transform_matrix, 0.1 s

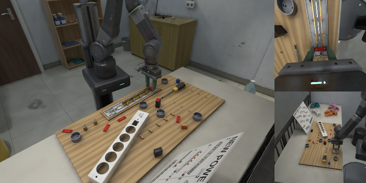R 387 144 47, 0 0 -100, -99 -17 0, 41. Base. Camera 1012 -306 556, -71 41 -58, 52 86 -3
matrix: 0.169 -0.986 -0.002 0.387 -0.986 -0.169 -0.003 0.144 0.002 0.002 -1.000 0.047; gripper: 0.041
base: 0.000 0.000 0.000

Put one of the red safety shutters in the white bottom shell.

matrix: 0.169 -0.986 -0.001 0.388 -0.986 -0.169 -0.002 0.144 0.002 0.001 -1.000 0.045; gripper: 0.031
